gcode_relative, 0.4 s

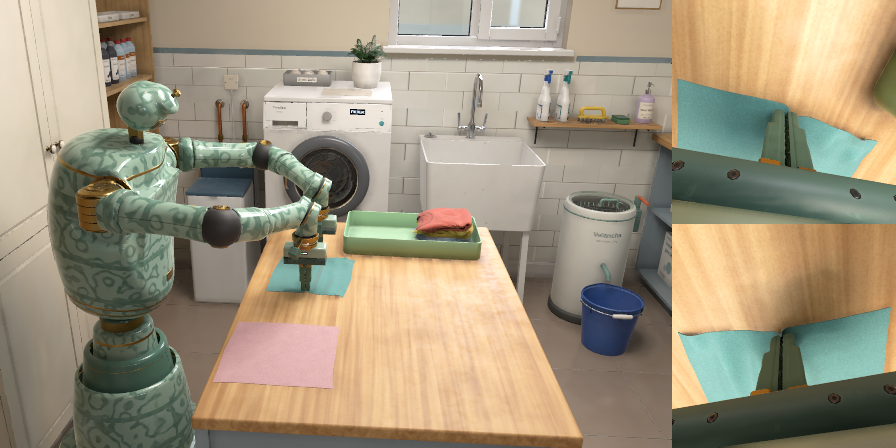R 558 -92 14, 0 0 -100, -100 1 0, 1. L 574 122 14, 1 -2 -100, 100 -3 1, 2. Base. Camera 703 -1603 778, -4 93 -36, 100 5 1

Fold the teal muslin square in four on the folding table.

T1 G91 G1 X3.0 Y0.0 Z35.9 A0.0 B0.0 C0.0 S0.0
T2 G91 G1 X1.5 Y0.4 Z36.8 A0.0 B0.0 C0.0 S5.2
